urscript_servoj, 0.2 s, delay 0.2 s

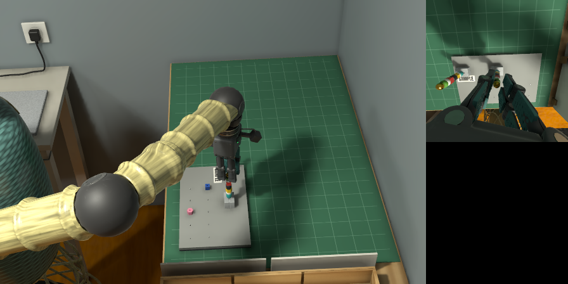R joints 119 -2 74 91 120 75 83, 601 293 138, 0 0 -100, 4 -100 0, 19. Torso joints 492. Camera 993 -807 1315, -27 69 -67, 94 33 -4
servoj([2.0774, -0.0314, 1.2961, 1.5943, 2.0928, 1.3066, 1.4473])
rq_move(212)
set_torso([0.492])

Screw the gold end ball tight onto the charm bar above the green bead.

servoj([1.9825, -0.0103, 1.3952, 1.5957, 1.9861, 1.3981, 0.6407])
